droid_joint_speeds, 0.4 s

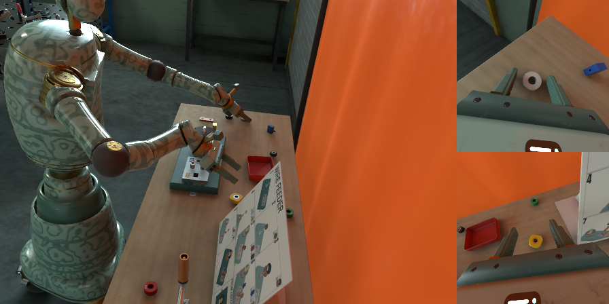R joints 79 61 -84 113 42 -80 -73, 613 -338 128, 80 -22 -56, -27 -96 0, 65. L joints 68 21 -63 55 30 -63 -97, 758 261 19, 73 24 -64, 33 -94 2, 62. Torso joints 272. Base. Camera 384 -1374 886, 16 83 -54, 99 -13 9

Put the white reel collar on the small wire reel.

[0.00, 0.00, 0.00, 0.00, 0.00, 0.00, 0.00, 0.41, 0.00, -0.01, 0.00, -0.02, -0.01, 0.01, 0.00, 0.80, 0.000, 0.000, 0.000, 0.000]
